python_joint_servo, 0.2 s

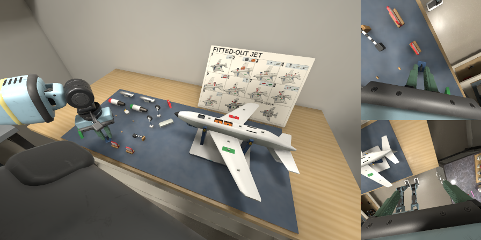R joints 150 57 -84 105 -63 115 -124, 421 -304 363, 0 0 -100, 0 -100 0, 110. L joints 123 95 -108 122 83 -79 -99, 347 470 38, -1 0 -100, -80 60 0, 16. Torso joints 387. Base. Head 29 46. Camera 192 39 490, 61 33 -72, 48 -88 0
right.servo_j([2.615, 0.986, -1.474, 1.832, -1.099, 2.008, -2.172])
right.gripper.move(0.110)
left.servo_j([2.151, 1.657, -1.885, 2.134, 1.444, -1.384, -1.722])
left.gripper.move(0.016)
torso.move(0.387)
base.move(0.000, 0.000, 0.000)
head.move(0.500, 0.808)

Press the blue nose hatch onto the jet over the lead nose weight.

left.servo_j([2.135, 1.652, -1.896, 2.127, 1.432, -1.358, -1.720])
head.move(0.499, 0.806)
